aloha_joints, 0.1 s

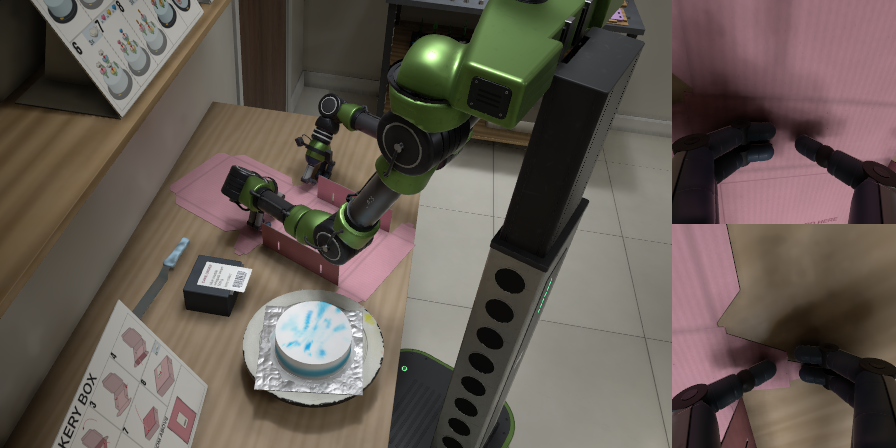R joints 5 17 73 41 -93 87, 564 -185 0, 0 2 -100, -1 -100 -2, 19, tips 0 -16 127, 12 18 131, -12 22 131. L joints -8 18 69 51 -81 92, 567 37 3, 1 -19 -98, 0 -98 19, 18, tips 0 19 129, 12 -16 129, -12 -16 129. Torso joints 668. Base. Camera -281 1068 1221, 38 -63 -68, -82 -56 5
[-0.144, 0.314, 1.199, 0.893, -1.419, 1.612, 0.15, 0.000, 0.019, 0.129, 0.012, -0.016, 0.129, -0.012, -0.016, 0.129, 0.080, 0.291, 1.273, 0.716, -1.615, 1.513, 0.15, 0.000, -0.016, 0.127, 0.012, 0.018, 0.131, -0.012, 0.022, 0.131, 0.668, 0.000, 0.000, 0.000]

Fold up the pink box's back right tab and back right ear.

[-0.140, 0.318, 1.167, 0.910, -1.410, 1.589, 0.18, 0.000, 0.019, 0.129, 0.012, -0.021, 0.133, -0.012, -0.020, 0.133, 0.038, 0.288, 1.288, 0.639, -1.596, 1.551, 0.18, 0.000, -0.024, 0.132, 0.012, 0.019, 0.130, -0.012, 0.016, 0.131, 0.667, 0.000, 0.000, 0.000]
